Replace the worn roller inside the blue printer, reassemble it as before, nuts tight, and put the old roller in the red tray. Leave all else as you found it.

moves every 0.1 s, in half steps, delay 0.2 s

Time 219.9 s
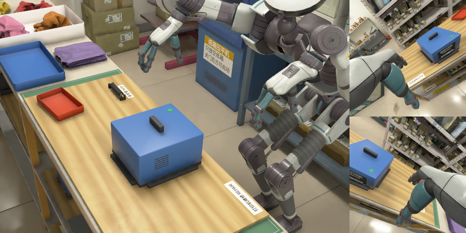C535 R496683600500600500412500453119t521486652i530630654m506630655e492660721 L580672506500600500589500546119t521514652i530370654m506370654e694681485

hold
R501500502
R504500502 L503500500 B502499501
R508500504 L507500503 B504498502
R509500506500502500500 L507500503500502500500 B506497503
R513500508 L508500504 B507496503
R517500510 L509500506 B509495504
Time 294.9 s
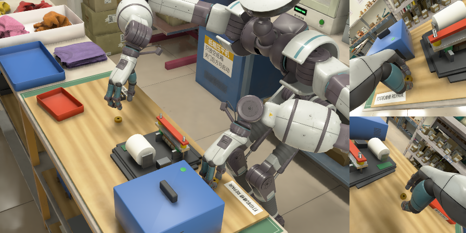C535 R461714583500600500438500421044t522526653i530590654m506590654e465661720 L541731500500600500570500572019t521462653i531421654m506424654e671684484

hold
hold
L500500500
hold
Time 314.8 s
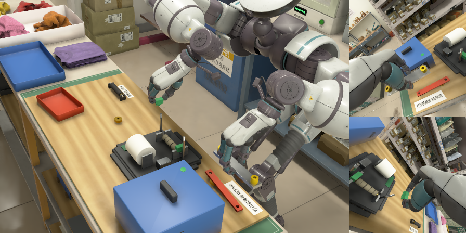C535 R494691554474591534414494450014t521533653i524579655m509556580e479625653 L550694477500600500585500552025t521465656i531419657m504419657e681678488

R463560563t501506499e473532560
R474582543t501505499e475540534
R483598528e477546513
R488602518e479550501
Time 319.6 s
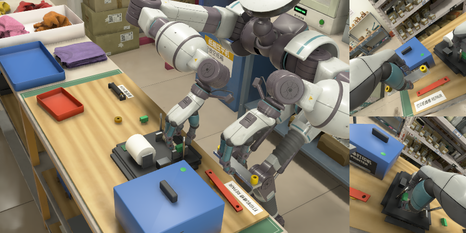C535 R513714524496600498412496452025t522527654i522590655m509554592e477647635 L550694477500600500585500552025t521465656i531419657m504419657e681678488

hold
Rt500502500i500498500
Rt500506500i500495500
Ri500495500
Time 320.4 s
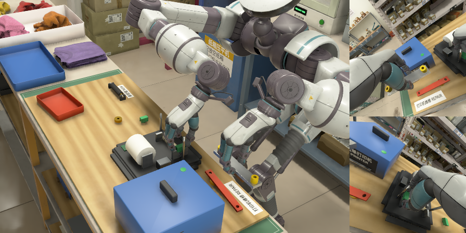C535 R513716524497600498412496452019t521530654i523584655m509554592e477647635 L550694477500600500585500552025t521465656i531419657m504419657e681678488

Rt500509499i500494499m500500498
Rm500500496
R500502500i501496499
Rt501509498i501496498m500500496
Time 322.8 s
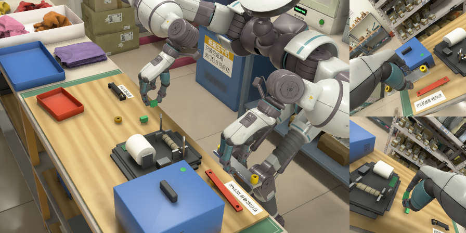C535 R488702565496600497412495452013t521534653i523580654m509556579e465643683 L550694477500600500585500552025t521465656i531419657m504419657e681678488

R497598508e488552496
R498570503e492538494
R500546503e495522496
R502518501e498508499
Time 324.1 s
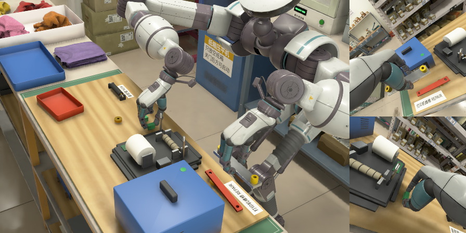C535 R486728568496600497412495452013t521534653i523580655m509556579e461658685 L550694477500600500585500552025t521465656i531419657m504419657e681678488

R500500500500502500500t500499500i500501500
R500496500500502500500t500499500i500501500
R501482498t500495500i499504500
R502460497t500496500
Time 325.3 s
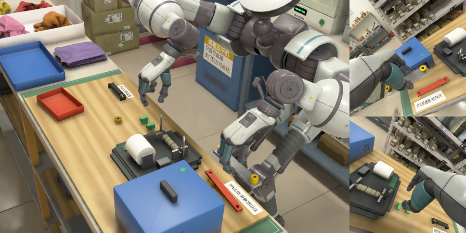C535 R490698562496600497411495454022t521528653i522587655m509554589e465643682 L550694477500600500585500552025t521465656i531419657m504419657e681678488

R553508412m500501502e525492392
R549522416m500501501e525500402
R537548437e517514424
R524576460
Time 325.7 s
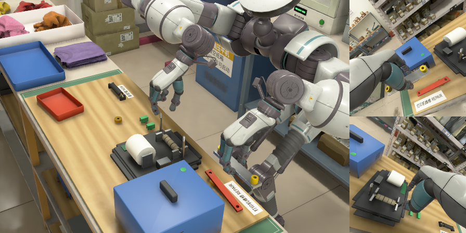C535 R501697544496600499411496455022t521528653i522587655m509554592e470639660 L550694477500600500585500552025t521465656i531419657m504419657e681678488

R513594480
R506596489e493546477
R502578497
R502552501
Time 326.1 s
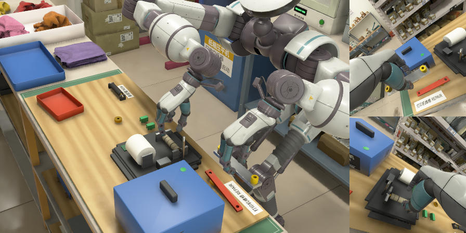C535 R506710536496600499411496455022t521528653i522587655m508554593e472645647 L550694477500600500585500552025t521465656i531419657m504419657e681678488

R502526501
hold
hold
hold
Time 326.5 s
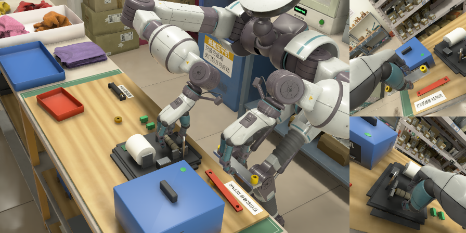C535 R506723535496600498411495455022t521528653i522587655m508554593e471651645 L550694477500600500585500552025t521465656i531419657m504419657e681678488

Rt500503500i500496500
Rt500505500i500495500
Ri500495500
Rt501504500i501494500
Rt501504500i501495500
Rt500504500i501494500
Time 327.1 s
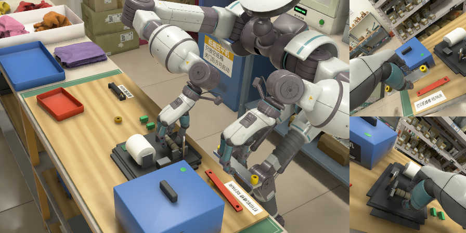C535 R506723535496600498411495455016t521532653i523583655m508554593e471651645 L550694477500600500585500552025t521465656i531419657m504419657e681678488

Rt500504500i501495500
Rt499504500i500495500
Rt500499500i500499500
Rt501506498i501493498m500500499
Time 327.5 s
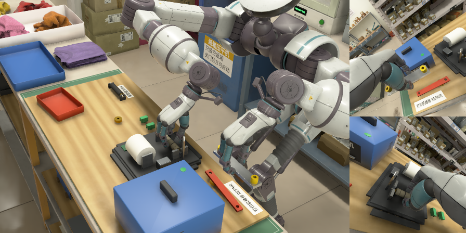C535 R506723535496600498411495455009t522537653i524577655m508554593e471651645 L550694477500600500585500552025t521465656i531419657m504419657e681678488

Rt501512496i502487495m500499496
Rt502518495i503483494
Rm500500496
Rm500500496
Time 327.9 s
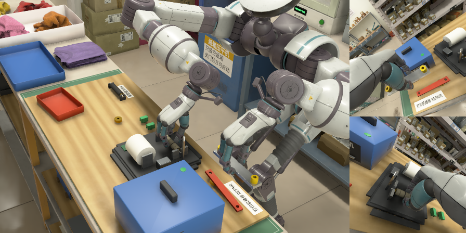C535 R506723535496600498411495455006t522538653i524575654m508554591e471651645 L550694477500600500585500552025t521465656i531419657m504419657e681678488

Rm500500496
Rm500500496
hold
R500490500m500500496
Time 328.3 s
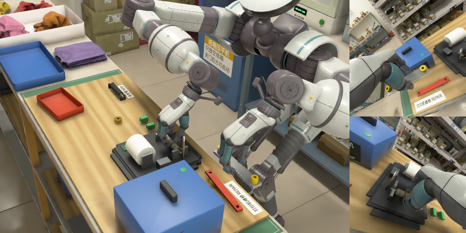C535 R506723535496600498411495455005t522538653i525575654m508554586e471651645 L550694477500600500585500552025t521465656i531419657m504419657e681678488

R500476500
R500454500m500500496
R498430499e506464512
R494410498m500501498e512448514
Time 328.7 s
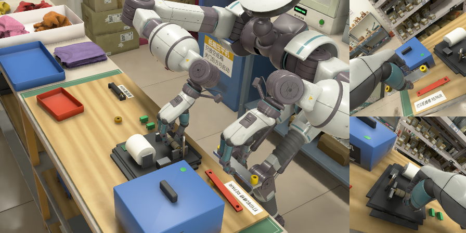C535 R506719535496600498411495455005t522538653i525574654m509554582e471650645 L550694477500600500585500552025t521465656i531419657m504419657e681678488

R490396500e512448517
R478406508e506458528
R455430521e495472545
R433464536e483492563
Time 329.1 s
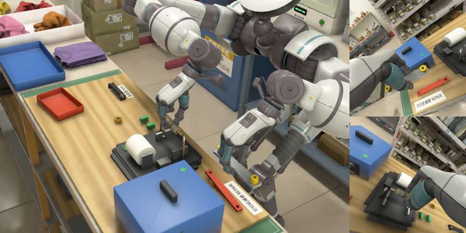C535 R504700535496600498411495455006t522538653i525574654m509555579e473641648 L550694477500600500585500552025t521465656i531419657m504419657e681678488

R413488551e473512578
R404504559e473520586
R403508558e475522585
R404508556e478526585
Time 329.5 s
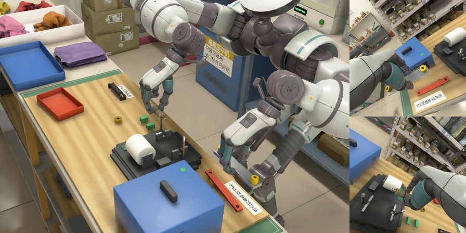C535 R489693544496600498411496455006t522538653i525574654m509555579e470639661 L550694477500600500585500552025t521465656i531419657m504419657e681677488

R404508556500502500500e482524583
R403508558e488520580
R403506558e492518578
R404506559e493524576
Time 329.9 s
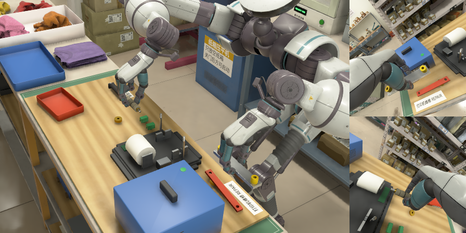C535 R468695556496600498410496456006t522538653i525574654m509555579e465644679 L550694477500600500585500552025t521465656i531419657m504419657e681678488

R403506558e495524573
R404506556e498524567
R404508556e499524558
R404510556e501524560
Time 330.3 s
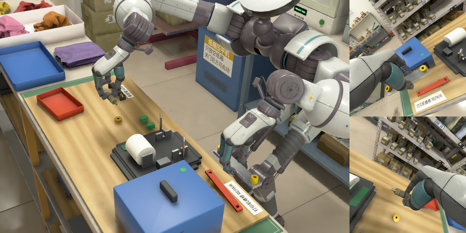C535 R450696567496600498410496456006t522538653i525574654m509555579e464649695 L550694477500600500585500552025t521465656i531419657m504419657e681677488

R404512556e504520557
R405518558e504520552
R408526557
R408532557
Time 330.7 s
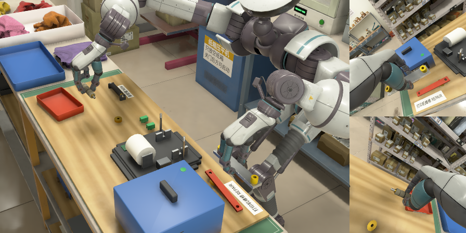C535 R426699581496600498410496456006t522538653i525574654m509555579e464653708 L550694477500600500585500552025t521465656i531419657m504419657e681677488

R411540554e503530538
R415546552e504526534
R420552552499500502500e502532530
R432552543e501528524
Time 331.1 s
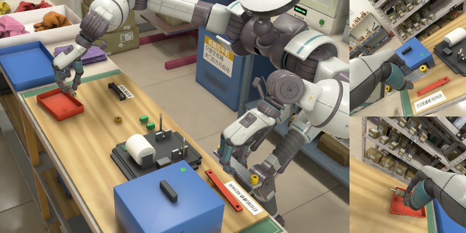C535 R409705591496600498410496456006t522538653i525574654m509555579e464660716 L550694477500600500585500552025t521465656i531419657m504419657e681677488

R448540533
R469522519
hold
R499500502t503517495m500501499
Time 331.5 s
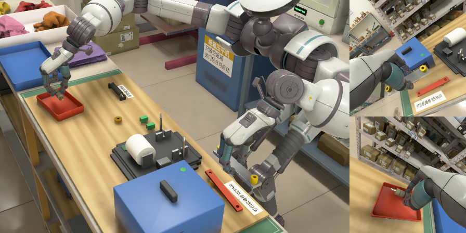C535 R394716601496600498410496456006t522538653i525574654m509555579e465665721 L550694477500600500585500552025t521465656i531419657m504419657e681678488

hold
hold
R507512498
R514526496
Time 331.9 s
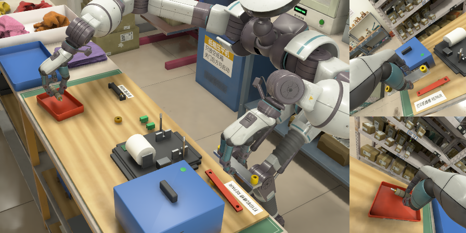C535 R393717602496600498410495456006t522538653i525574654m509556578e465666721 L550694477500600500585500552025t521465656i531419657m504419657e681678488

R512544497
R506550499498500499500
R502544501e499514502
R502528501e500504503
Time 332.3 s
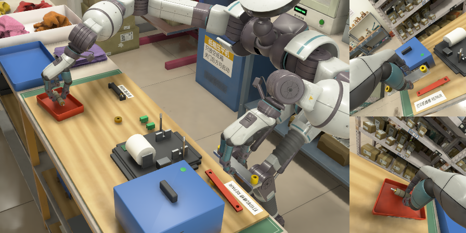C535 R395724601496600498410495456006t522538653i525574654m509556578e464668721 L550694477500600500585500552025t521465656i531419657m504419657e681678488

R503512500
hold
hold
hold
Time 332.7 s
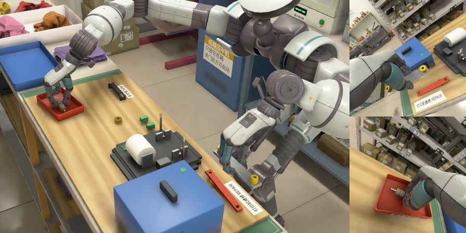C535 R395729601496600497410495456006t522538653i525575654m509556578e464670722 L550694477500600500585500552025t521465656i531419657m504419657e681678487

R499500502t502512497i501488497
R499500502500502500500t500504499i500496499
R500500500t500499500i500500499
R500500500500502500500i501500500
R500500500500502500500t500499500i501500500
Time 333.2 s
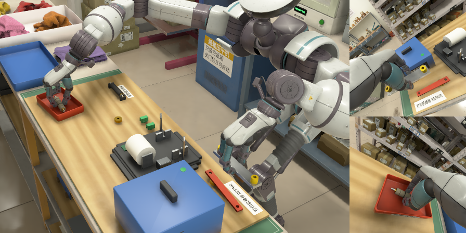C535 R395729601496600497410495457007t522538653i524576655m509556578e464670722 L550694477500600500585500552025t521465656i531419657m504419657e681678488

R500496500500502500500t500499500i500501500
R500480500t500497500i499502499
R502460501t500493500i498508499m500499504
R508436503t500492500i498510500m500498508
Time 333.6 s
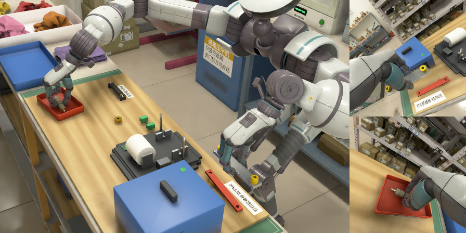C535 R395728601496600498409496458010t522536653i525577655m509556578e464670721 L550694477500600500585500552025t521465656i531419657m504419657e681678488

R518426509t500495500m500499510e505468509
R541440522m500499509e513472531
R567464535m500500506e520484552
R585488545
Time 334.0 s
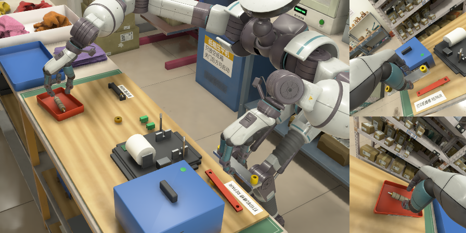C535 R398715603496600497409495458021t522529653i523587654m509554587e465666723 L550694477500600500585500552025t521465656i531419657m504419657e681678488

R594496549501498498500m500501502
R597502552m500501502e531504571
R597502552501498498500e532502566
R598500550e531508561
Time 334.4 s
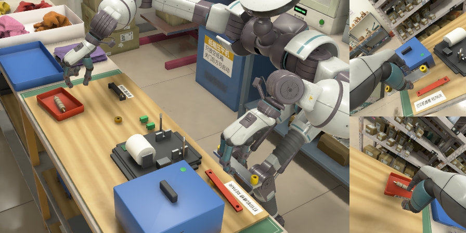C535 R416712612495600497410495457022t522529653i522587655m509554592e470665736 L550694477500600500585500552025t521465656i531419657m504419657e681677488

R598500550501498498500e532510559
R595512550e534514557
R588520547e531516551
R567526535e524514540
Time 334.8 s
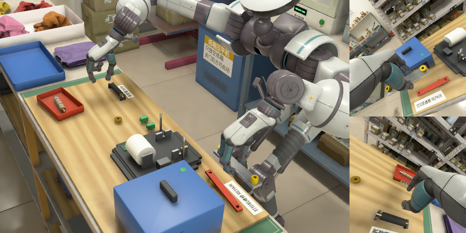C535 R437712623495600497410494456022t522529653i522587655m509554593e477666750 L550694477500600500585500552025t521465656i531419657m504419657e681677488

R544526522e516510525
R521520509
hold
hold
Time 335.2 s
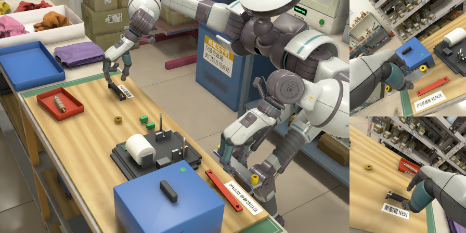C535 R449717630495600497410494456022t522529653i522587655m509554593e483669759 L550694477500600500585500552025t521465656i531419657m504419657e681677488

hold
R496518499501496498500
R491538498
R490548500498498499500
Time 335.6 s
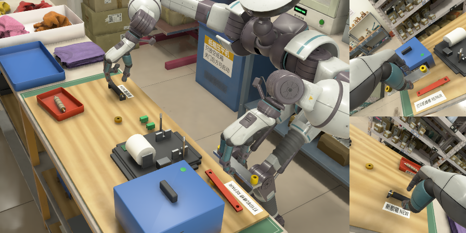C535 R449718630496600498410495456022t522529653i522587655m509554593e483670759 L550694477500600500585500552025t521465656i531419657m504419657e681677488

R494544501
R499528502
hold
hold
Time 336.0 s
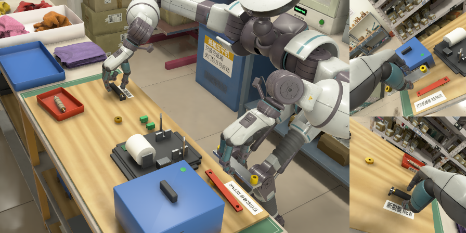C535 R448726629497600498411496454022t522529653i522587655m509554593e483673759 L550694477500600500585500552025t521465656i531419657m504419657e681677488

hold
Rt500501500i500499500
Rt500504500i500496500
hold
Rt500504500i501496500
Rt500503500i501496500
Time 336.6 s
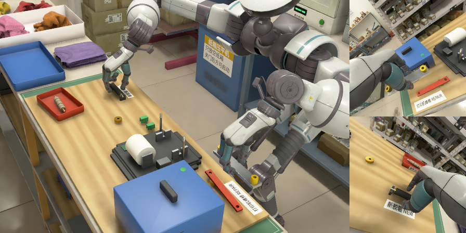C535 R448727629496600497411496454020t522530653i523586655m509554593e483673759 L550694477500600500585500552025t521465656i531419657m504419657e681677488

Rt500503500i501496500
Rt500503500i500496500
Rt500503500i500496500
Rt500503500i500496500
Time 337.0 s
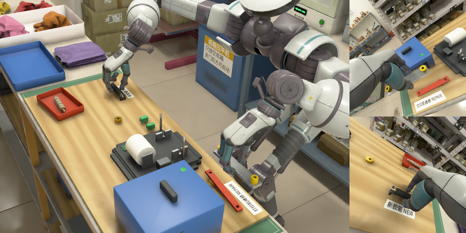C535 R448727629496600497411496454013t522534653i524581655m509555593e483673759 L550694477500600500585500552025t521465656i531419657m504419657e681677488

Rt499503500i500496500
Rt499503500i500496500
Rt500502499i500498499
Rt501508497i501492497m500500497
